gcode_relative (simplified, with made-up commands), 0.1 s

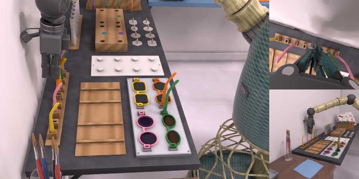R 851 2 115, 13 0 -99, 0 -100 0, 4. Camera 695 738 640, -11 -77 -63, -99 9 6

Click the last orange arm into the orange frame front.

G91 G1 X-12.6 Y-0.2 Z1.5 A0.0 B0.0 C0.0 S0.0
